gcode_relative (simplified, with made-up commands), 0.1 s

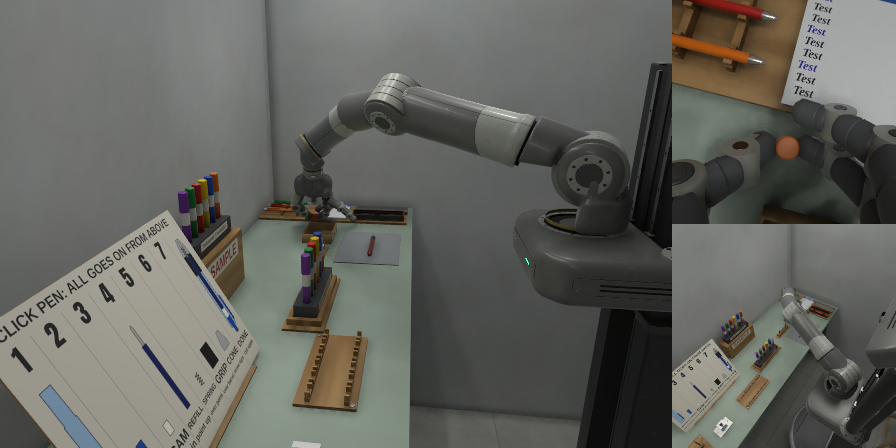R 673 -559 38, 10 -49 -87, -98 -21 0, 14, tips 0 -18 175, 30 14 177, 0 19 177, -30 121 159. Base. Camera 365 950 522, 15 -94 -32, -99 -15 -1

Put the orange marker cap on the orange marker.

G91 G1 X-0.9 Y0.0 Z4.8 A0.0 B0.0 C0.0 S0.0
M100 (thumb) 0.0 -1.2 0.5
M100 (index) 0.0 0.9 0.1
M100 (middle) 0.0 1.7 -0.1
M100 (ring) 0.0 -1.1 0.9
